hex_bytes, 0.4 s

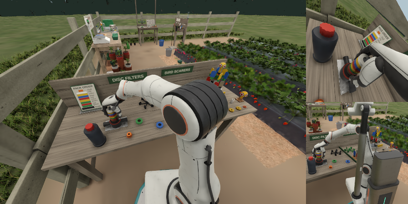R -282 570 477, -4 100 -2, -93 -4 37, 66, tips 21 23 176, 34 110 178, 9 110 178, -14 58 94, -30 56 84. Base. Camera 671, 0 68 74, 100 0 0

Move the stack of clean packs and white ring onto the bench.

80080080080080080096F7F683F7FE8007BF8008007BF800800800800800800800800800800
